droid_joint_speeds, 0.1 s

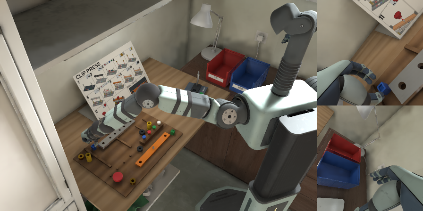R joints 171 67 44 117 79 -12 -45, 428 -348 318, 0 0 -100, 100 0 0, 81, tips 13 -10 103, 18 89 104, 3 90 105, -11 90 102. L joints 149 61 -55 75 -21 -9 -30, 322 720 55, 0 1 -100, -82 -58 0, 27, tips 13 -19 104, 20 -60 105, 5 -59 105, -8 -34 55. Torso joints 755. Base. Camera -575 667 1091, 69 -21 -69, -30 -95 0

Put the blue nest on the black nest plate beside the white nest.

[0.00, 0.00, 0.00, 0.00, 0.00, 0.00, 0.00, 0.00, 0.000, 0.000, 0.000, 0.000, 0.000, 0.000, 0.000, 0.000, 0.000, 0.000, 0.000, 0.000, 0.02, 0.04, -0.01, -0.01, -0.03, 0.00, 0.00, 0.66, 0.000, 0.000, 0.000, 0.000, 0.000, 0.000, 0.000, 0.000, 0.000, 0.000, 0.000, 0.000, 0.000, 0.000, 0.000, 0.00]
